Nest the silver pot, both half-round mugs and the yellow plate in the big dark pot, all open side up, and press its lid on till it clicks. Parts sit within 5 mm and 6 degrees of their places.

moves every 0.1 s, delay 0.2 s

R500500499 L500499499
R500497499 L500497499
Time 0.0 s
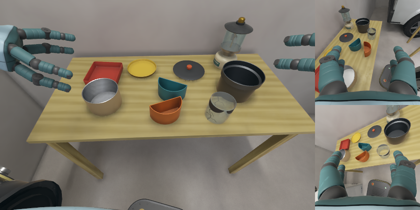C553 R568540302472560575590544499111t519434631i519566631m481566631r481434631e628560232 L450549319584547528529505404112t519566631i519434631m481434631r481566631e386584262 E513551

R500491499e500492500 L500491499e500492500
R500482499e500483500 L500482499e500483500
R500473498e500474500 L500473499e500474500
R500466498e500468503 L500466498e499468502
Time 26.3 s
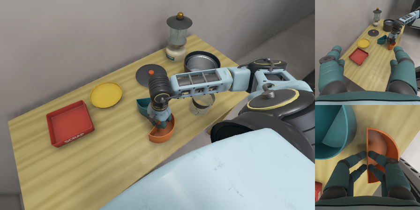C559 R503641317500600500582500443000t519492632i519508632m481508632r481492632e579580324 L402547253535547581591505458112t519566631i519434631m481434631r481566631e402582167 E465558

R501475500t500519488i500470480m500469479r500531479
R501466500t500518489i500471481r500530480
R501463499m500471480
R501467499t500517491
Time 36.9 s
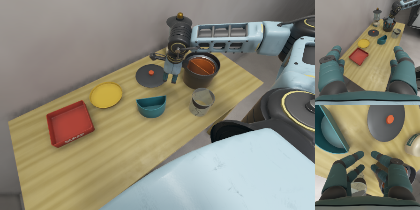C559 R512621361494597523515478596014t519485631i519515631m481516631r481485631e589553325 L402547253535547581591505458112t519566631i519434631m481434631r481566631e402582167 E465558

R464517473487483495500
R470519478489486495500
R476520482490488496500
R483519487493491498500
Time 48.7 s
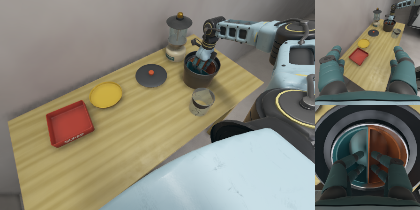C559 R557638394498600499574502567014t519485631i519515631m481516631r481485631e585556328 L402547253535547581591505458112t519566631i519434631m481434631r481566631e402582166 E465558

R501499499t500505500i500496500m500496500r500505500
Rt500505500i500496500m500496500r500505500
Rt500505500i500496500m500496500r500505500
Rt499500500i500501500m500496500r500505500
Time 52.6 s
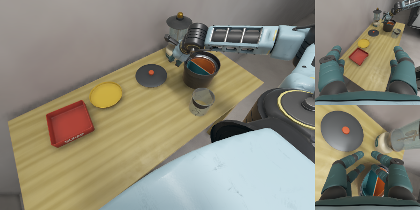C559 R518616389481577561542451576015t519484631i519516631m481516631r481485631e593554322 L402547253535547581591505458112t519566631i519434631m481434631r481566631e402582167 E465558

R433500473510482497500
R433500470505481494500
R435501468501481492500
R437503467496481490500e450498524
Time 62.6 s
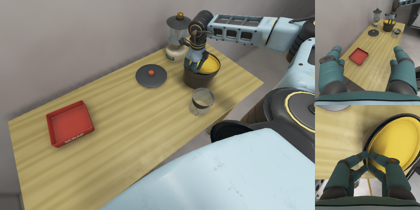C559 R544624379512599510568484572000t519495629i519508630m481508631r481495630e592552323 L402547253535547581591505458112t519566631i519434631m481434631r481566631e402582166 E465558

hold
hold
R499499499
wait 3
R500500498t500514493i500473483m500471481r500528482
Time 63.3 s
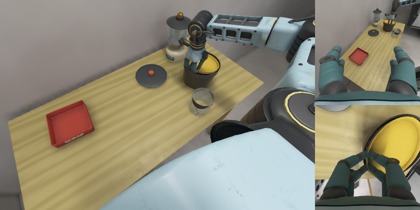C559 R544624379512599510568484572000t519495629i519507630m481508631r481495630e592552323 L402547253535547581591505458112t519566631i519434631m481434631r481566631e402582166 E465558

R500501497t500505498i500490495m500489495r500510495
R499501496t500499500i500501500m500501500r500499500
R498500496t500498500i500502500m500502500r500497500
R499502497r500498500
R500505498i500499499m500499499r500500499
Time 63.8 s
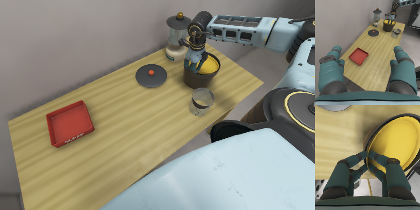C559 R543625379512599511568484572001t519493630i519510631m481510632r481493631e592552323 L402547253535547581591505458112t519566631i519434631m481434631r481566631e402582166 E465558

R500508499t500498499i500502499m500502499r500498499
R501510499t500498500r500498500
R501511499i500502500
R501511500
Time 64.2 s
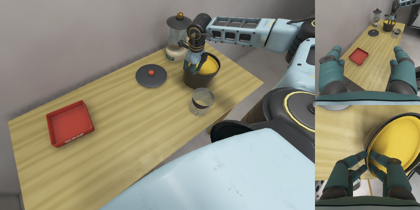C559 R543626378512599511568484572003t519492629i519511630m481512631r481492630e592552323 L402547253535547581591505458112t519566631i519434631m481434631r481566631e402582167 E465558

R501510500
R501508500t500493500i500506500m500506500r500491500
R501505500t500487500i500510500m500509500r500485500
R501503500t500487501i500508500r500487500
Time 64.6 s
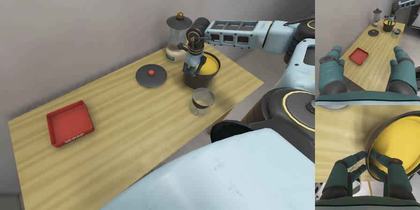C559 R543630379512599511567484572007t519490630i519513630m481513631r481490630e591553324 L402547253535547581591505458112t519566631i519434631m481434631r481566631e402582167 E465558

Rt500493501r500493500
Rt500499501i500502501
hold
hold
hold
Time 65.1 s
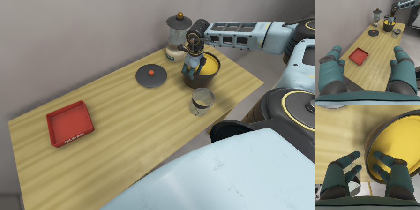C559 R543631379512599511568484572028t519477631i519522631m481522631r481477631e591553324 L402547253535547581591505458112t519566631i519434631m481434631r481566631e402582166 E465558

R501486499
R500473499501500501500t500497500i500503500m500503500r500497501
R497463500507500503500
R493463501513501505500t500495500i500505500m500505500r500495500
R490471502518501506500t500496500i500504500m500504500
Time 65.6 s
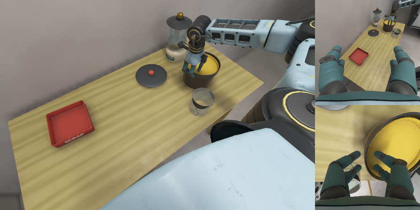C559 R543626379511599511568484572030t519476631i519523631m481523631r481476631e592553323 L402547253535547581591505458112t519566631i519434631m481434631r481566631e402582166 E465558

R487481503521502508500t500496500i500504500m500504500r500496500
R485489504522502509500t500498500r500498500
R483494505523502510500
R481497506523502510500
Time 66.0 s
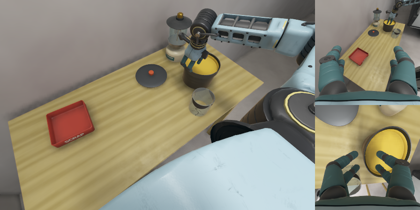C559 R540617380505595530570475567040t519472631i519528631m481528631r481472631e597552319 L402547253535547581591505458112t519566631i519434631m481434631r481566631e402582167 E465558

R478498507523501511500
R475499508522501512500
R471499510522501513500
R464500513520502515500
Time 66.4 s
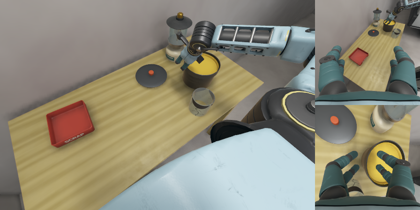C559 R533616383496585553575467558041t519471631i519529631m481529631r481471631e599552316 L402547253535547581591505458112t519566631i519434631m481434631r481566631e402582167 E465558

R456500516517502517500
R448501521511503518500e471504529
R441504525504503518500e461503534
R440513526497503517500
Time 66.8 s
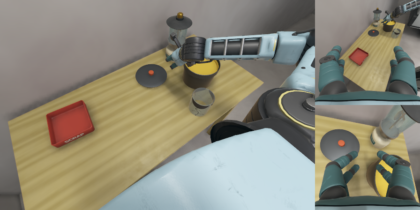C559 R519616389483569571582470548041t519471631i519529631m481529631r481471631e594554321 L402547253535547581591505458112t519566631i519434631m481434631r481566631e402582167 E465558

R443523526492503516500
R451535522490502514500
R460543518491502511500
R471545512494501509500
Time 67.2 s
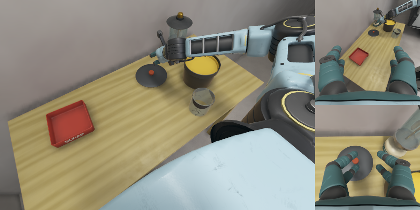C559 R502621397474568568587486547041t519471631i519529631m481529631r481471631e584554329 L402547253535547581591505458112t519566631i519434631m481434631r481566631e402582166 E465558

R479542508496501507500
R487534505498501505500
R492526503
R497516501500501502500
